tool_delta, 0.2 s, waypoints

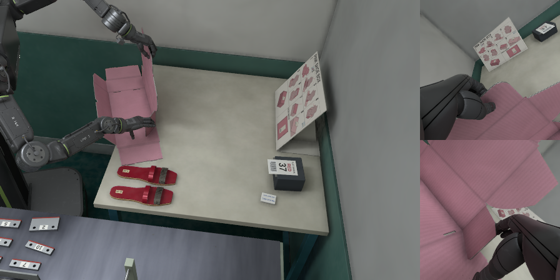R -225 1185 1212, 35 90 25, 74 -43 51, 81, tips 12 -12 103, 16 92 103, 3 92 104, -10 92 101, -24 89 85. L -205 913 1359, 9 100 2, -96 9 -26, 0, tips 14 -47 101, 17 -57 105, 3 -56 105, -11 -58 102, -23 -58 92. Base. Camera 2045, 4 71 70, 100 -6 0

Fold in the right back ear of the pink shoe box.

R547485493501500500500t500500500i502497501m500500500r500500500l500500500 L500499504499500500500t502485491i500510497m501511496r500501500l500501500 B500500500
